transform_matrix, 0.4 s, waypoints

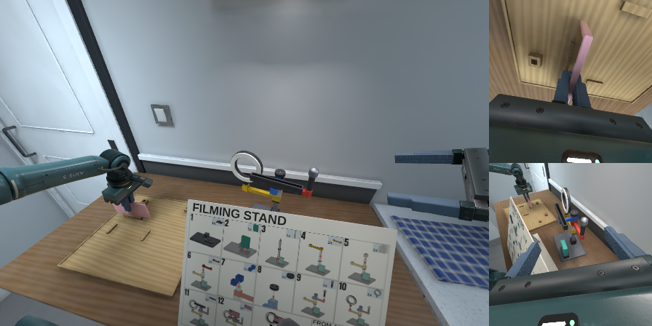R 417 -206 350, 47 80 -37, 88 -42 21, 110. L 444 539 67, 0 18 -98, -100 -3 0, 8. Base. Camera 117 20 531, 83 19 -53, 22 -97 0
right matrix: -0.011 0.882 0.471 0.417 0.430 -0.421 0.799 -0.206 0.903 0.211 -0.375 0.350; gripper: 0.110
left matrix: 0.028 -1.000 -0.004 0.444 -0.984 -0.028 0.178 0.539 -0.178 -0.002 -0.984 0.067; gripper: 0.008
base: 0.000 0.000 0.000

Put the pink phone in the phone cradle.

right matrix: -0.011 0.882 0.471 0.417 0.429 -0.421 0.799 -0.207 0.903 0.211 -0.374 0.351
left matrix: 0.012 -0.998 0.055 0.451 -0.984 -0.002 0.180 0.488 -0.180 -0.056 -0.982 0.136; gripper: 0.000
